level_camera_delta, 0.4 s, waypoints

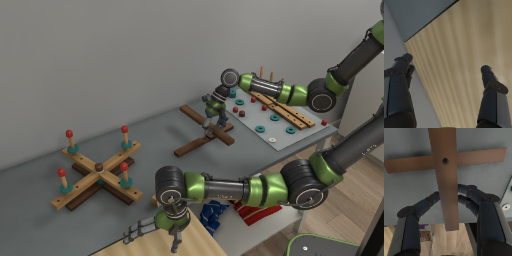R 99 930 1179, 2 100 6, 78 -5 63, 27, tips 0 -21 144, 12 23 146, -12 23 146. L -108 881 601, -53 85 -6, 84 53 9, 126, tips 0 75 145, 12 -74 147, -12 -74 147. Base. Camera 1033, 0 62 79, 100 -1 0

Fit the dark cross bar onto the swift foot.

R500511500500500500485t500529487i500472488m500473489 L500500500 B500500500
